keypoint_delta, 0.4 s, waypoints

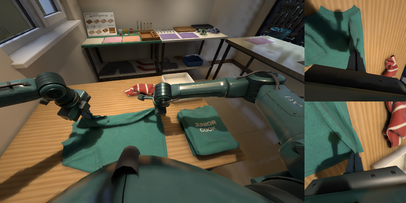R 27 459 383, -6 92 39, -9 -39 92, 2. L -287 397 296, 0 97 23, 21 -22 95, 3. Base. Head -10 46. Camera 1312, 0 72 69, 100 0 0

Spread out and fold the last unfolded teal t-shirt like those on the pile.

R493484553508510454508521448 L497472583491503485498500492 B500500500
